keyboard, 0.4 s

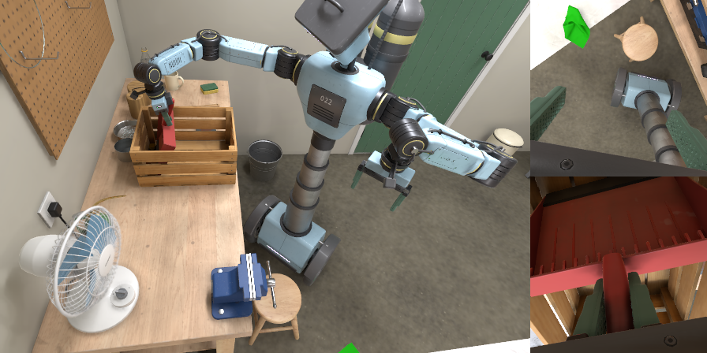R -306 759 979, 22 97 5, -25 1 97, 22. L 376 610 531, 0 100 0, -80 0 60, 110. Camera 1851, 8 73 68, 99 -11 0

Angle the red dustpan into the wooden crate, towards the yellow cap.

R> a3 r11 x22
